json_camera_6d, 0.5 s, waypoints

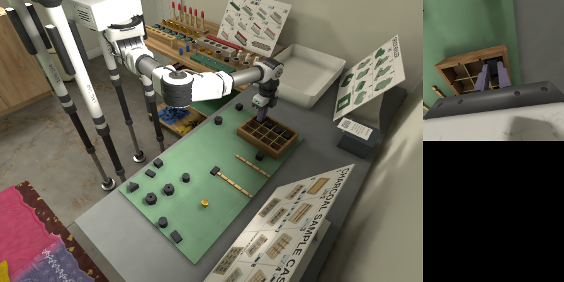R 211 -102 1025, -2 69 72, 70 -51 50, 19. Base. Camera 1526, 2 -69 -72
{"arm": {"position": [0.211, -0.102, 1.025], "rotation": [-0.717, -0.513, 0.472, 0.697, -0.511, 0.503], "gripper": 0.019}, "base": [0.000, 0.000, 0.000]}

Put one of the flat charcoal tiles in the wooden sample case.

{"arm": {"position": [0.211, -0.088, 1.041], "rotation": [-0.716, -0.513, 0.473, 0.698, -0.511, 0.502], "gripper": 0.000}, "base": [0.000, 0.000, 0.000]}
